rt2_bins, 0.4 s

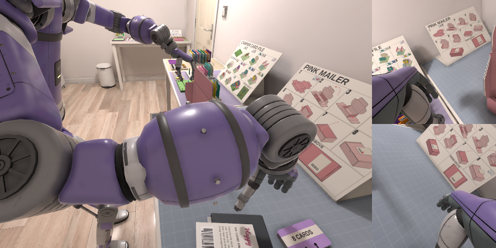R 507 -429 872, -17 -11 -98, 92 34 -20, 96, tips 15 -23 117, 21 116 118, 4 117 120, -13 117 115. L 501 162 935, 3 -26 -96, -97 23 -9, 32, tips 15 -23 125, 21 -70 125, 4 -70 125, -13 -71 122. Base. Camera 283 -606 1214, 23 79 -56, 97 -26 3

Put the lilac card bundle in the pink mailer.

0 182 82 121 144 102 78 0 128 128 128 128 128 128 128 128 128 128 128 128 128 128 128 128 128 128 170 128 128 128 128 128 128 128 128 128 128 128 128 128 128 128
